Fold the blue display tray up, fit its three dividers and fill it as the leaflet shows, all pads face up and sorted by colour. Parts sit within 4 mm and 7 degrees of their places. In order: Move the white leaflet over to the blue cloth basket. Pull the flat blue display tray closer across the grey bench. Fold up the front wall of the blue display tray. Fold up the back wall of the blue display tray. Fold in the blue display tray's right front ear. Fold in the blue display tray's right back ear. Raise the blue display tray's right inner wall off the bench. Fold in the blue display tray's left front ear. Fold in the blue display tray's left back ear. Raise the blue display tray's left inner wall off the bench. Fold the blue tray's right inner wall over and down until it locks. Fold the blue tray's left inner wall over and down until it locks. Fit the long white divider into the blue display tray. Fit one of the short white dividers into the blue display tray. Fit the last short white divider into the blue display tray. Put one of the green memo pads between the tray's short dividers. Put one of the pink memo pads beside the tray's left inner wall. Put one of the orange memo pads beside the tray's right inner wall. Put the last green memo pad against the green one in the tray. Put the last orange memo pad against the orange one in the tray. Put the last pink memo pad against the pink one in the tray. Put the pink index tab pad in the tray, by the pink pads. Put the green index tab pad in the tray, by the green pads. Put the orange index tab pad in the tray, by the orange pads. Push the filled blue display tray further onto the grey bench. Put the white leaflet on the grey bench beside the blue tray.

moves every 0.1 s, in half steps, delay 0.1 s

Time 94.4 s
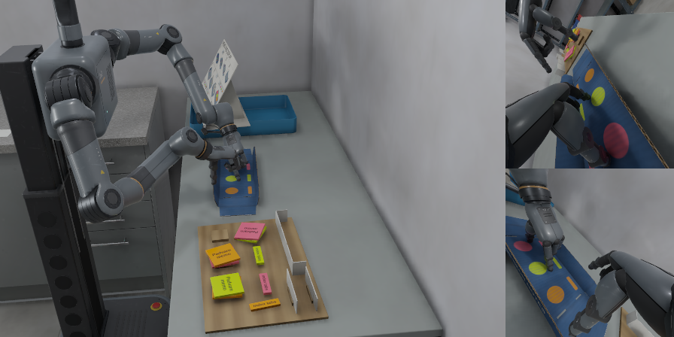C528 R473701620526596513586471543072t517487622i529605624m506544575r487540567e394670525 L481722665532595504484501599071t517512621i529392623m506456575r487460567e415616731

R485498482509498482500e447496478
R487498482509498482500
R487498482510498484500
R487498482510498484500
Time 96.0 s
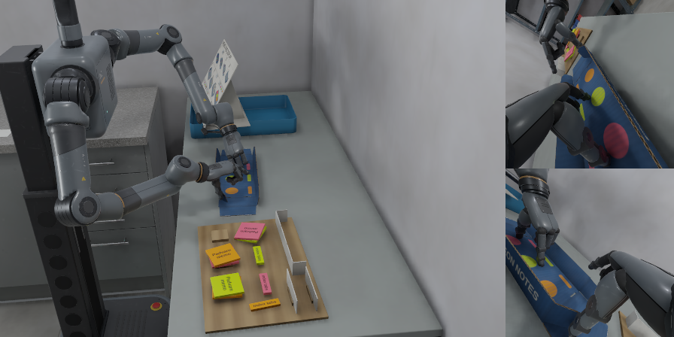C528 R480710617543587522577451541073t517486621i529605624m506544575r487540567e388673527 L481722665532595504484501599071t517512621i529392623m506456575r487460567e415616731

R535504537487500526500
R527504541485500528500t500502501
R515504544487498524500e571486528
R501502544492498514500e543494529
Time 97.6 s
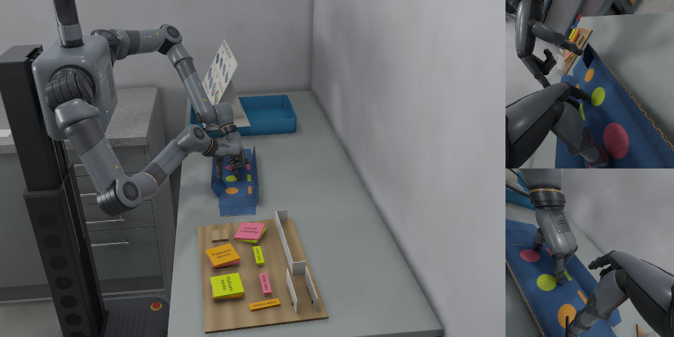C528 R478703634522597511585476546071t517487622i529605624m506544575r487540567e409670536 L481722665532595504484501599071t517512621i529392623m506456575r487460567e415616730

R542494441483500531500e549458474
R544500435481500533500e551456476
R544502433483500533500e545458483
R544504433483500535500
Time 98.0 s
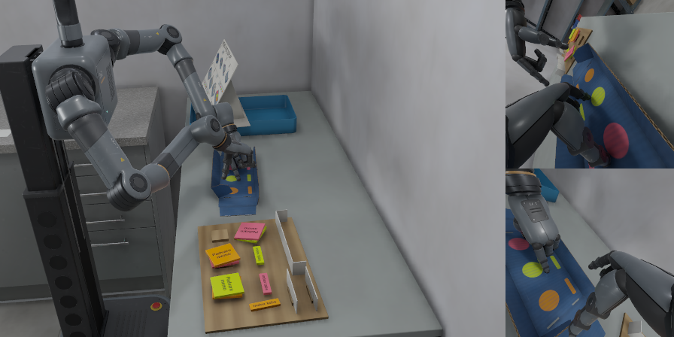C528 R485701620500600500588500547072t517487622i529605624m506544575r487540567e419661531 L481722665532595504484501599071t517512621i529392623m506456575r487460567e415616731

R544504435483500535500
R544506435481500535500
R536516445485500528500 Li500503501
R521534463491500518500
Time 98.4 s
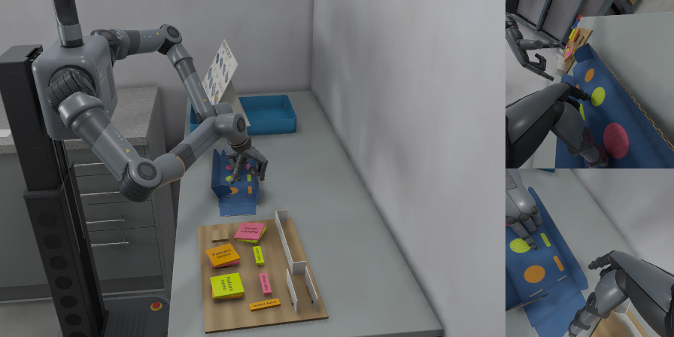C528 R492702605476596487585528545072t517487622i529605624m506544575r487540567e427654531 L481722665532595504484501599071t517512621i529392623m506456575r487460567e415616731

R505550482494500510500
R498556494
R490546498
R480526501
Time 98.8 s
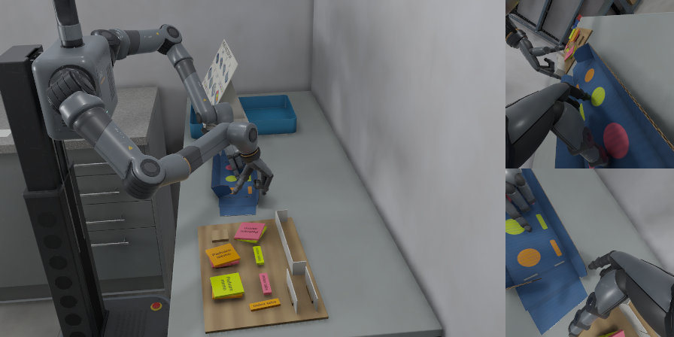C528 R492711601469594484582535544072t517487622i529605624m506544575r487540567e425656532 L481722665532595504484501599071t517512621i529392623m506456575r487460567e415616731

R474510503
R472504505
R470500507
R468496511 Li500504501
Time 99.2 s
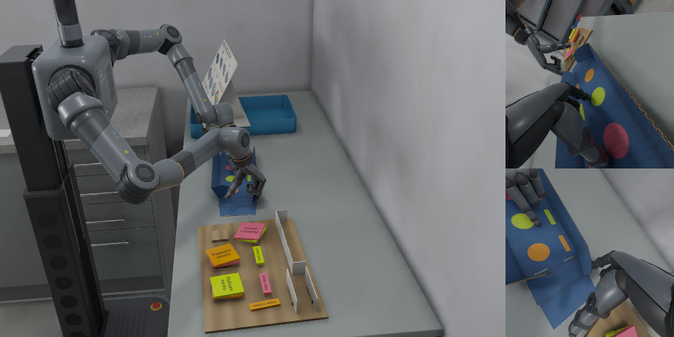C528 R485713602470594484583534544072t517487622i529606624m506544575r487540567e421658529 L481722665532595504484501599071t517512621i529392623m506456575r487460567e415616731

R471494519502500498500
R475494529504500494500
R479494535504500494500
R487496540504500494500
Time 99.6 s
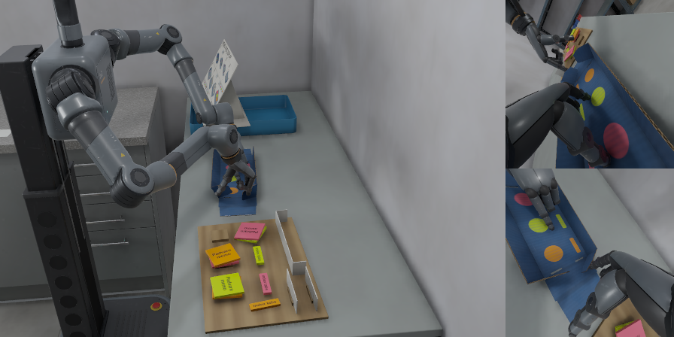C528 R477711606473595486584530545072t517487622i529605624m506544575r487540567e418660529 L481722665532595504484501599071t517512621i529392623m506456575r487460567e415616730

R499498542504498496500
R509500544502500498500
R517502537
R521504527500500500500
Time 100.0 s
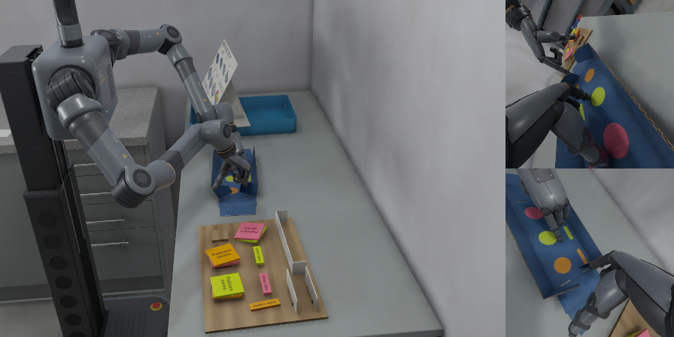C528 R477709615476596488585527545072t517487622i529605624m506544575r487540567e420662534 L481722665532595504484501599071t517512621i529392623m506456575r487460567e415616731

R523506519
R520506515
R520506513
R522506511
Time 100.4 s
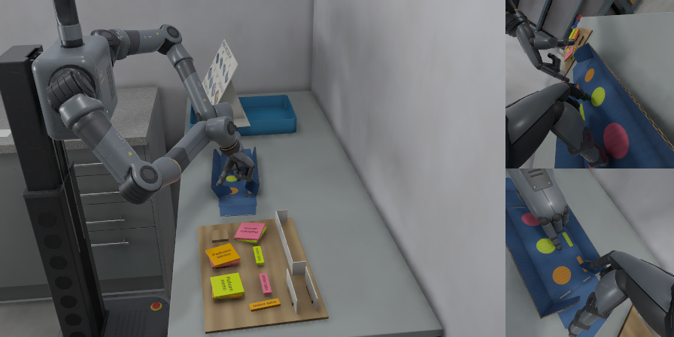C528 R480710619477596487585527545072t517487622i529605624m506544575r487540567e423661538 L481722665532595504484501599071t517512621i529392623m506456575r487460567e415616731

R520498509
R516486506
R510470500e512486494
R506458496
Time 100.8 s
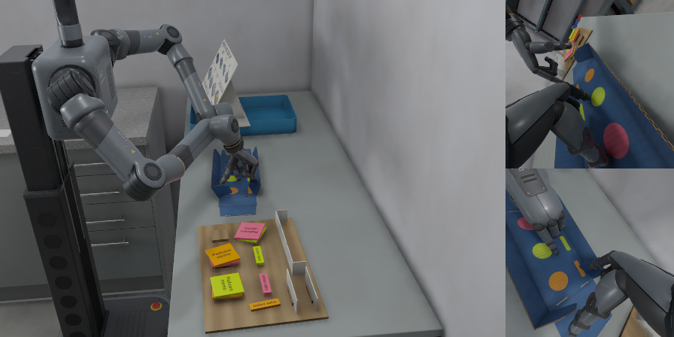C528 R482707621477596488585527546072t517487622i529605624m506544575r487540567e425660539 L481722665532595504484501599071t517512621i529392623m506456575r487460567e415616731

R504464498
R504484500
hold
Li500503501
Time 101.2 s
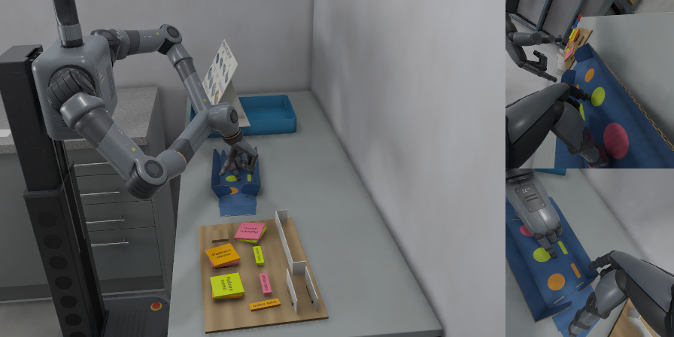C528 R482701620477597488585526546072t517487622i529605624m506544575r487540567e426658538 L481722665532595504484501599071t517512621i529392623m506456575r487460567e415616730

hold
hold
hold
R508504502
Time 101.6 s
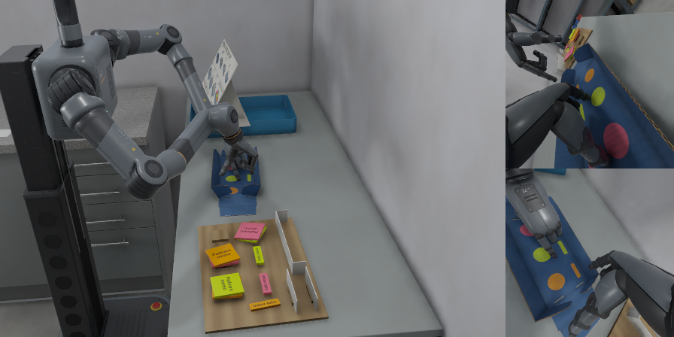C528 R482701620477596488585526546072t517487622i529605624m506544575r487540567e426658538 L481722665532595504484501599071t517512621i529392623m506456575r487460567e415616731

hold
hold
hold
R506508488508482496500t499504501i499494501
R505512476514464490500t500510502i499488501
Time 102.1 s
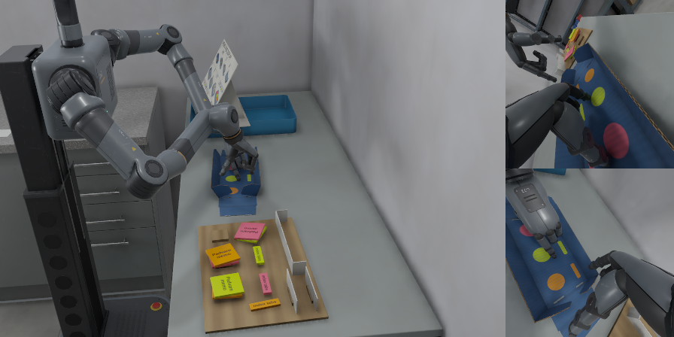C528 R482701619479597489583524551070t517487622i529603624m506544575r487540567e425658536 L481722665532595504484501599071t517512621i529392623m506456575r487460567e415616731

R505514470516458488500t500515502i499485500
R505514470518460489500i499488495
R505514470518460489500i499488488
R505514470518458489500i500495493
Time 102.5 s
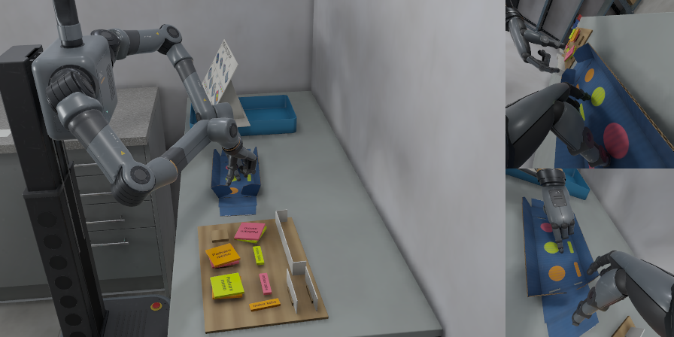C528 R482703613491600496564509576045t517503625i527584620m506544575r487540567e419656524 L481722665532595504484501599071t517512621i529392623m506456575r487460567e415616730

R507514470518460489500t500501496i500497493 Li500504501
R507516470518460489500t500506491i500498496 Li500504501
R505522468518458489500t500510488i500499499
R507528466518460489500t500511497i500493497m500500499r500500499
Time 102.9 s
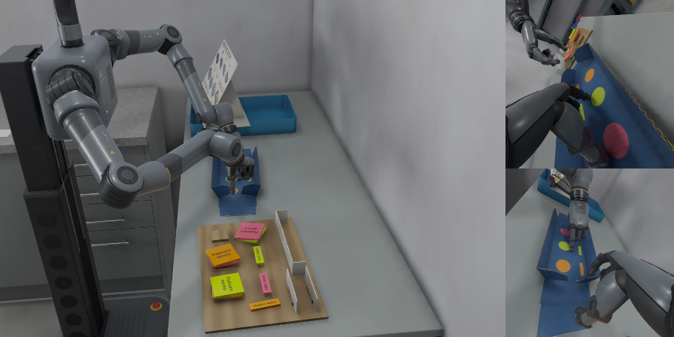C528 R483706606500600508537493593036t518510617i527580613m506544575r487540567e415651516 L481722665532595504484501599071t517512621i529392623m506456575r487460567e415616731

R507536468514470492500t499497502i500500499m500500499r500499500
R507542472508480496500t500499497m500500501r500499500
R507546478504490498500t500503497i500498500m500500499r500500499
R506548484t501514496i499489498m500500497r500500497
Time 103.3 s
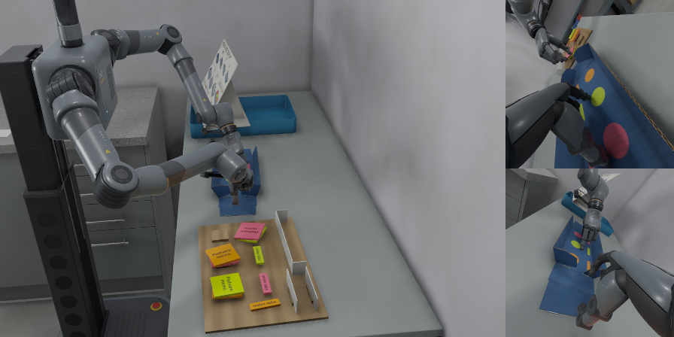C528 R483714600503599515521484597033t517512614i527579612m506544575r487540566e413650514 L481722665532595504484501599071t517512621i529392623m506456575r487460567e415616731

R506548486t500500497i500501500m500500501r500501500
R506546488t500501499i500499500m500499500r500501500
R506534494t500493497i501508501m500500502r500500502
R506522500t500496498
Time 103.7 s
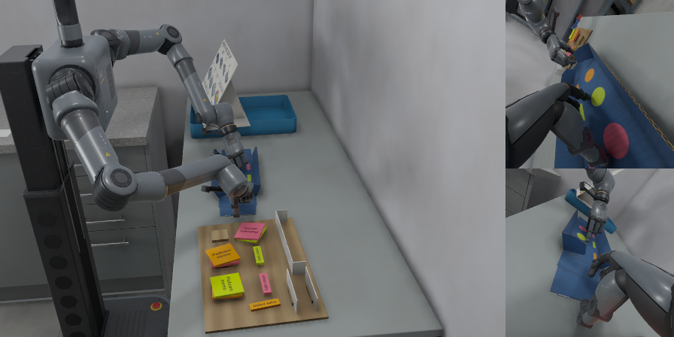C528 R483723597503599515521484597028t517516612i527576611m506543574r487541566e412653516 L481722665532595504484501599071t517512621i529392623m506456575r487460567e415616731

R506516502
R506516502i500501500
Lt507496502
R504508502
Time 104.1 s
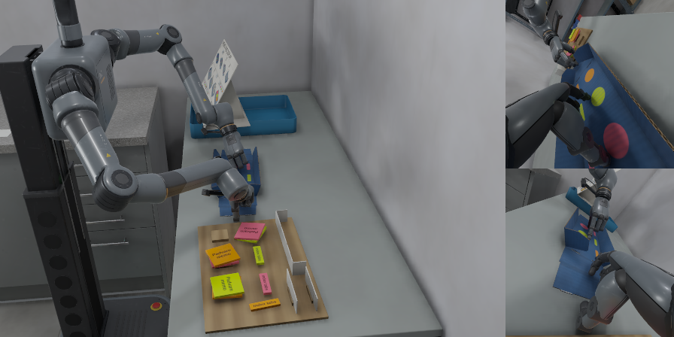C528 R483724597503599515521485597033t518513610i527580612m506544575r487540567e412654516 L481722665532595504484502599071t517512621i529393623m506456575r487460567e415616730

R504508502500498502500
Rt499500501 Lt508496501
Li500502500
Rt499499501 Lt507496500i500502500
Li500502500
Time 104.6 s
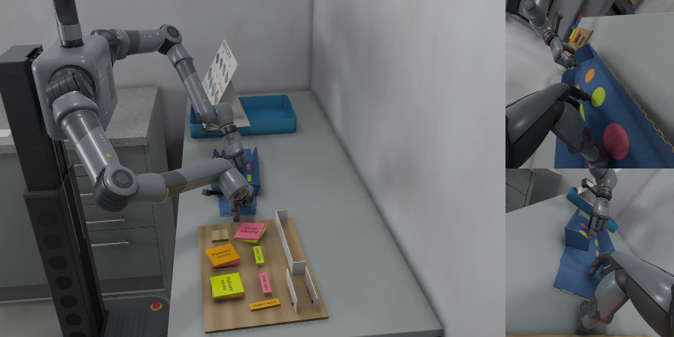C528 R483724597503599515520485597033t517513610i527580612m506544575r487540567e412654516 L481722665532595503484502599071t517512622i529393623m506456575r487460567e415616730

L504534512i500502500
Lt508496501
hold
hold
Lt507496502
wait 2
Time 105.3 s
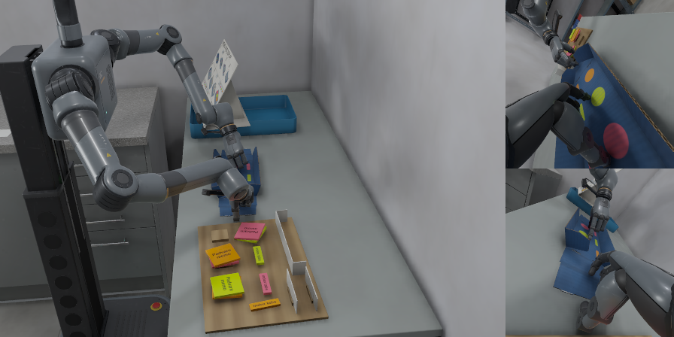C528 R483724597503599515520485597033t517513610i527580612m506544575r487540567e413654516 L481722665532595504484502599071t517513621i529393623m506456575r487460567e415617731

hold
Lt507496501i500502500
Li500502500
Li500502500
Li500502500
Li500502500
Rt499499501 Li500502500
Li500502500
Li500502500
Li500502500
Li500502500
Li500502500
Li500502500
Li500502500
Rt500499502
R506508506
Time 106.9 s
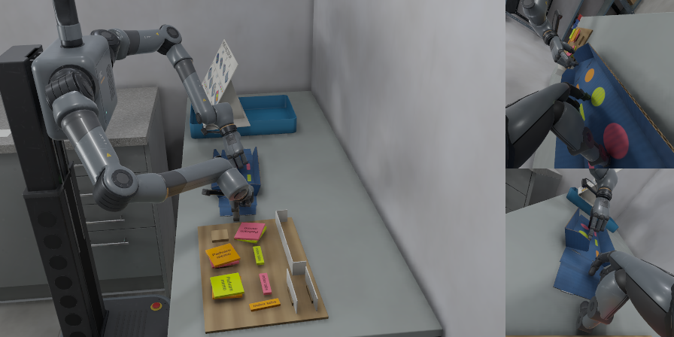C528 R483724597503599515520485597033t517513610i527580612m506544575r487540567e413654516 L481722665532595504484502599071t517512622i529392623m506456575r487460567e415617731

R504508510
R504510512
R504510514
R504510512t500501500
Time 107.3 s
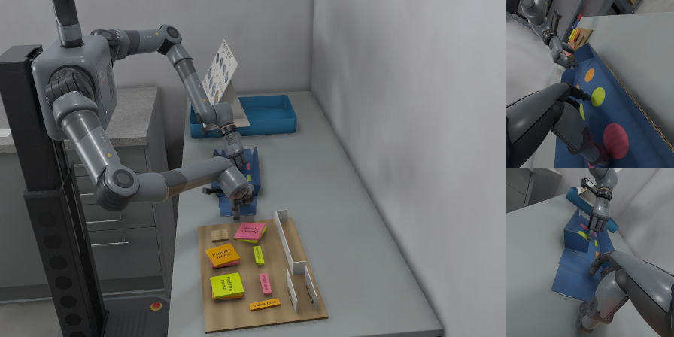C528 R483724599503599515520485597035t517511611i527580612m506544575r487540567e413654517 L481722665532595504484502599071t517512622i529393623m506456575r487460567e415617731

R502510512
Li500501500
hold
hold
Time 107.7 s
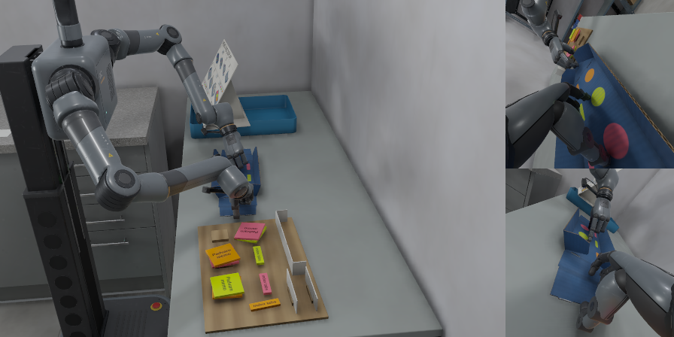C528 R483724600503599515520485597033t517512610i527580612m506544575r487540567e413654518 L481722665532595504484502599071t517512622i529392623m506456575r487460567e415617731

R506508506
R506508508
R504508508
hold
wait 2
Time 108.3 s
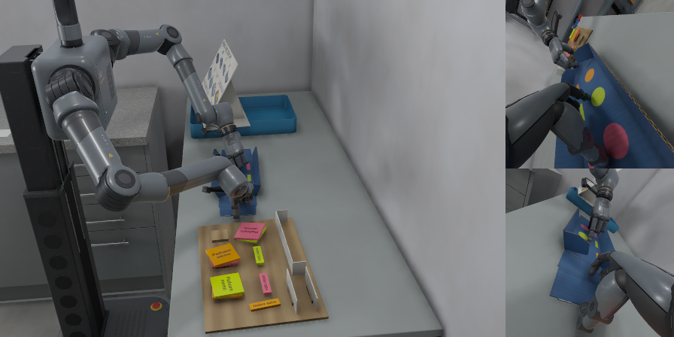C528 R483724601503599514520485597034t517512611i527580612m506544575r487540567e414654518 L481722665532595504484502599071t517512622i529392623m506456575r487460567e415617731

Rt501501500
R504508508
R504506508
R504504508t501502500
R504502508
R504498508 Li500501500
R504496508 Li500501500
R506492508 Li500501500
R506490508 Li500501500
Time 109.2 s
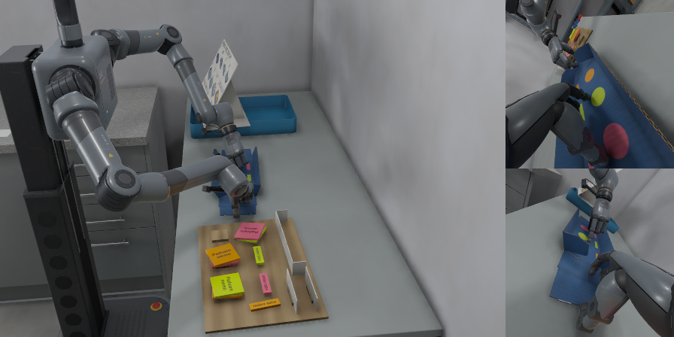C528 R483723601503599515520485597035t517511611i527580612m506544575r487540567e413654518 L481722665532595504484502599071t517512622i529392623m506456575r487460567e415616731

R504488510t502503498 Li500501500
R504482510t502504498 Li500501500
R504476512 Li500501500
R504470516e508486492 Li500501500
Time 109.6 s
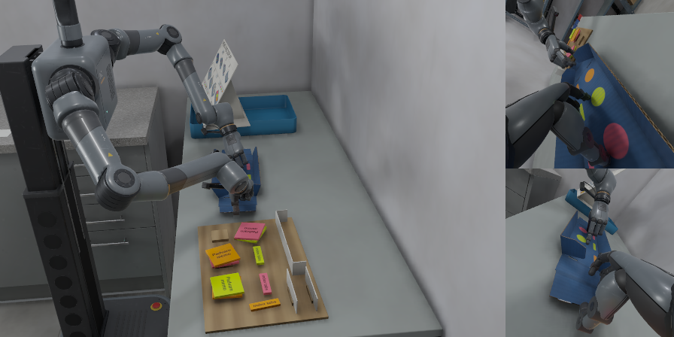C528 R483719601503599515520485597034t517512610i527580612m506544575r487540567e414653516 L481722665532595504484502599071t517512622i529392623m506456575r487460567e415616731

R505464520 Li500501500
R505464524 Li500501500
R505464528 Li500501500
R505468532t500501500 Li500501500
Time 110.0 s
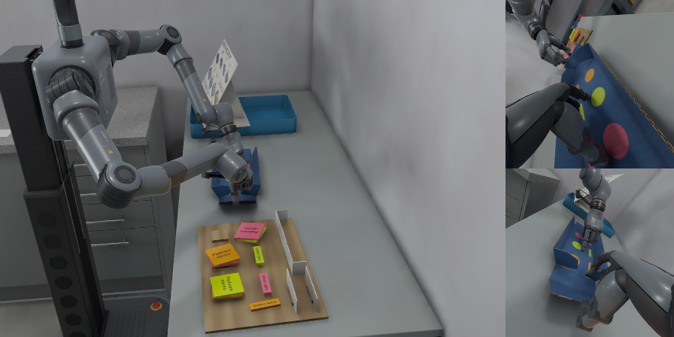C528 R483711605503599515520485597032t518514609i527580612m506544575r487540567e416650516 L481722665532595504484501599071t517512622i529392623m506456575r487460567e415617731

R505472534 Li500501500
R503476536 Li500501500
R505478536 Li500501500
R505484538t500500501 Li500501500
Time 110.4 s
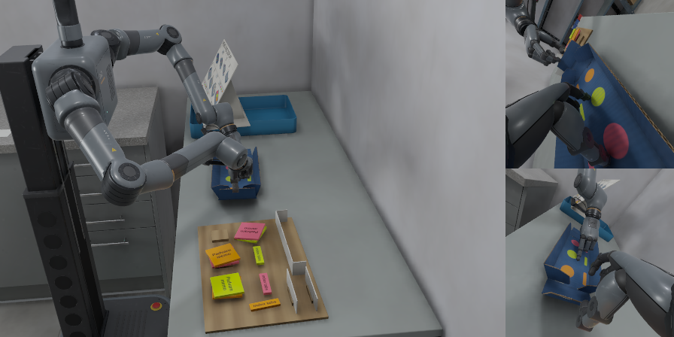C528 R482704612503599515520485597032t518514610i527580612m506544575r487540567e419650518 L481722665532595504484501599071t517512622i529392623m506456575r487460567e415617731

R505486540 Li500501500
R505492540t500500501 Li500501500
R505496542 Li500501500
R503500544 Li500501500
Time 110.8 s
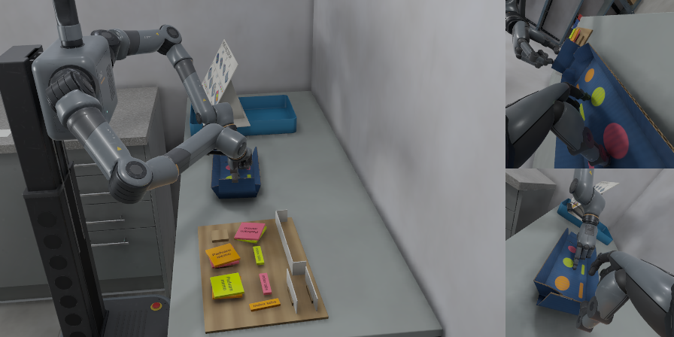C528 R482701620503599515520485597033t517513610i527580612m506544575r487540567e422651523 L481722665532595504484501599071t517512622i529392623m506456575r487460567e415617731

R503504544 Li500501500
R505508542 Li500501500
R505512538 Li500501500
R505510524t499500500 Li500501500
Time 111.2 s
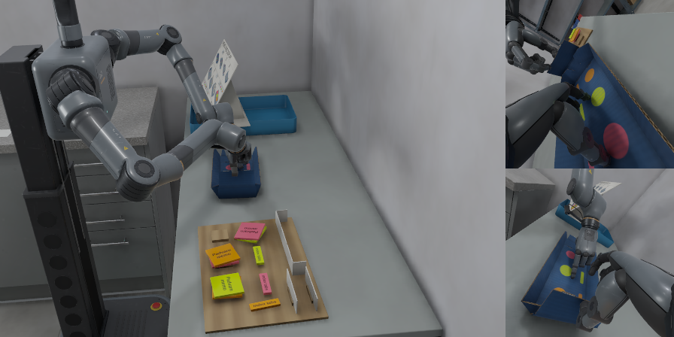C528 R481701630503599515520485597033t517513611i527580612m506544575r487540567e425654529 L481722665532595504484501599071t517512622i529392623m506456575r487460567e415617731

Li500501500
R508504502 Li500501500
Li500501500
Rt501500500 Li500501500
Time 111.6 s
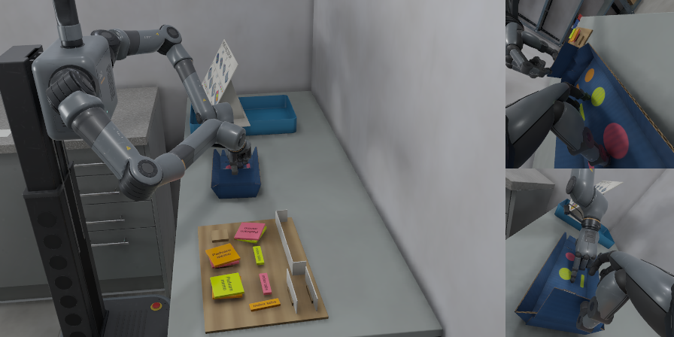C528 R481701631503599515520484597033t517513610i527580612m506544575r487540567e425654529 L481722665532595504484501599071t517512622i529392623m506456575r487460567e415617731

Li500501500
Li500501500
Li500501500
Li500501500
Rt500500499 Li500501500
Li500501500
Li500501500
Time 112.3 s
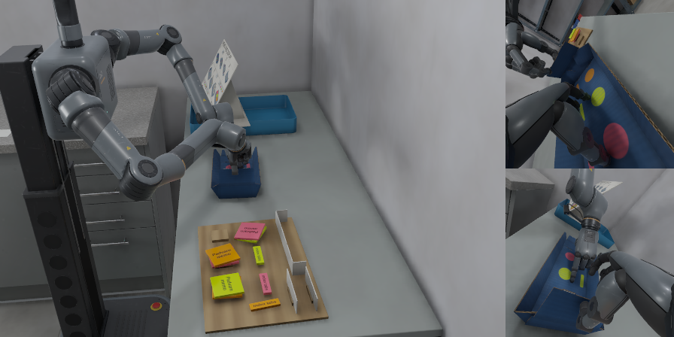C528 R481701631503599515520484597034t517512610i527580612m506544575r487540567e425654529 L481722665532595504484501599071t517512622i529392623m506456575r487460567e415617731

hold
hold
hold
hold
Rt500500501
hold
hold
hold
hold
hold
Rt500501500
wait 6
Rt500501499
hold
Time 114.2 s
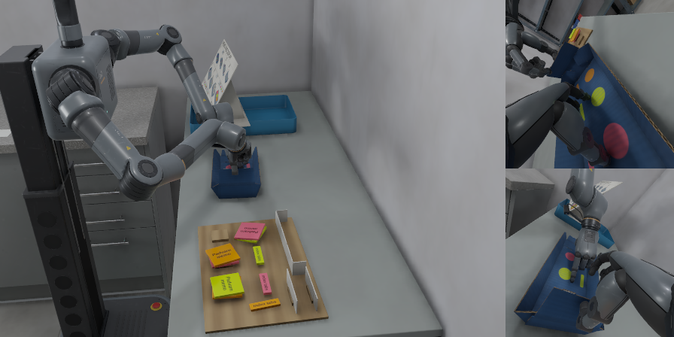C528 R481701631503599515520484597033t517513610i527580612m506544575r487540567e425654529 L481722665532595504484501599071t517512622i529392623m506456575r487460567e415617731

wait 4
Rt500500501
hold
hold
hold
Rt500499500 Li500502500
hold
hold
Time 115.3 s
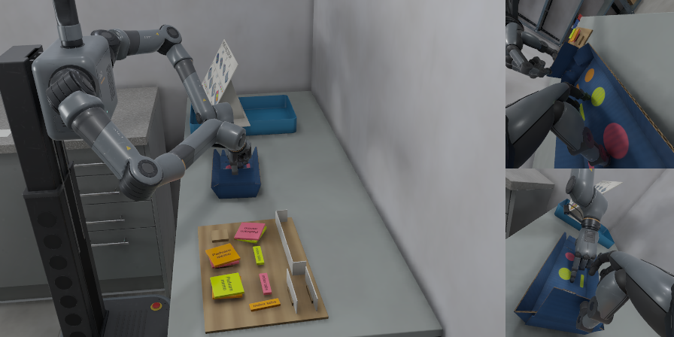C528 R481701631503599515520484597034t517512611i527580612m506544575r487540567e425654529 L481722665532595504484501599071t517512622i529392623m506456575r487460567e415617731

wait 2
Rt501501499
R506498500t500495508i500506508 Lt506497501
R506486498t500489513i500510513
R508476496t501483512i501512511
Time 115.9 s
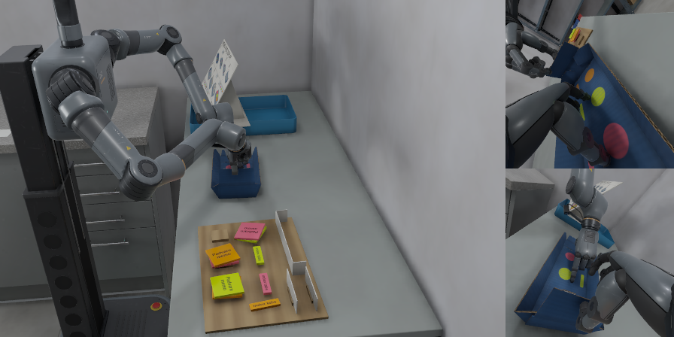C528 R481700631503599515520484597039t517509615i527584617m506544575r487540567e425654529 L481722665532595504484501599071t517512622i529392623m506456575r487460567e415617731

R508470494t502483505i501513506
R508474496t503486499i501511501 Li500501500
R508486502t500492498i501510498
R505496520496496500500 L502512512
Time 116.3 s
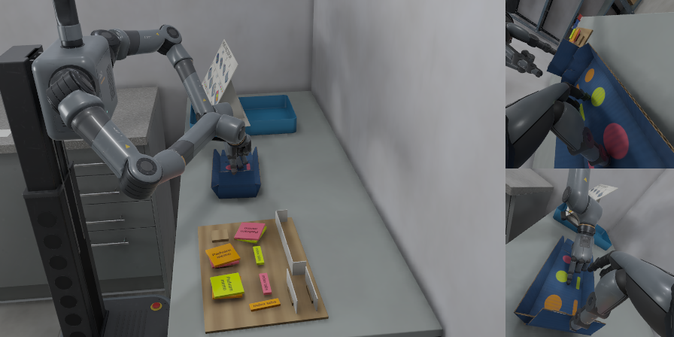C528 R482694630503599515520484597067t519489623i528601625m506544575r487540567e426651527 L481722665532595504484502599071t517512622i529393623m506456575r487460567e415617731

R503502542490490502500t498499500 L500476512504496502500
R502502558486484502500 L502438508500498498500t504498500
R496498562484482503500 L498412504t497502500i500498499
R492506552486486500500 L486416504494492498500t494503499i500497499
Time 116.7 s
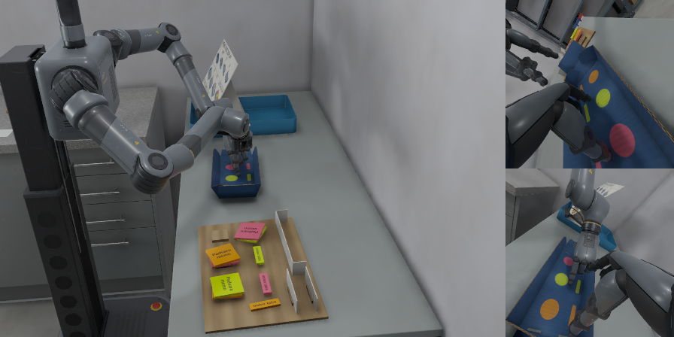C528 R482694639500600508512492599070t517487622i529601625m506544575r487540567e434650538 L481713667532595504483502599066t523509622i529397624m506456575r487460567e410610735

R493524538490490500500 L476432509484480496500i500497499
R497540526496494500500i501510497 L472452511478472497500t497502500
R498550514498496500500i501512496 L472472515478470497500m500499502
R498554502i501510496 L473486519478470497500
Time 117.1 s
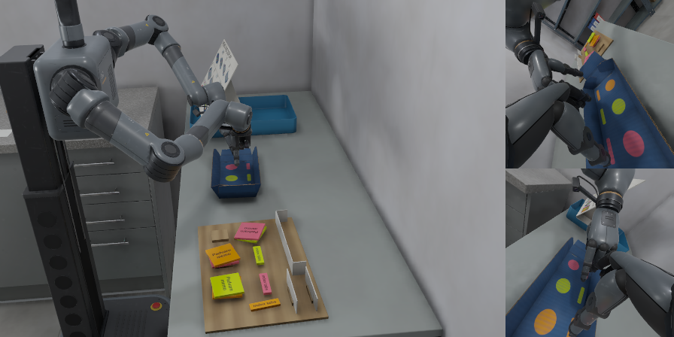C528 R481700647499600501505499600070t517487622i529603625m506544575r487540567e437651546 L476699669533594498468513594070t517513622i529396624m506457574r487460567e393612743

R498552498 L473492519478470497500i500497499e409556519
R498552496 L472490517478470495500e410554511
R498554494i500502499 L475488519478468495500m500500499
R496554496500500500500i500502499 L475490521478468495500i500497499
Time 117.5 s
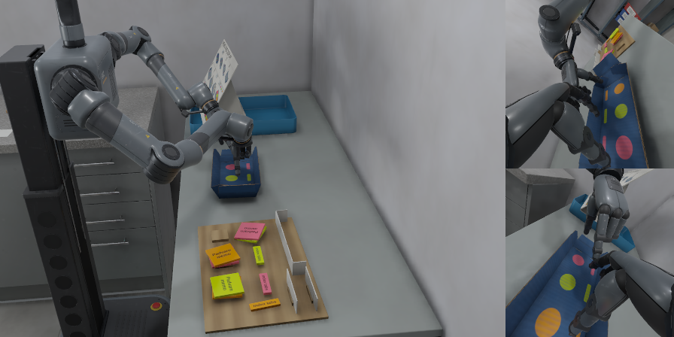C528 R481710647499600501504499600072t517487622i529607623m506544575r487540567e435654548 L470697673537593491449528581071t517513622i529395624m506456576r487460567e374624745

R500532500i500500501 L471494519476468497500i500499500
Ri500499500 L471494521476466497500i500501500
L469494521476466497500
L467494519476464497500
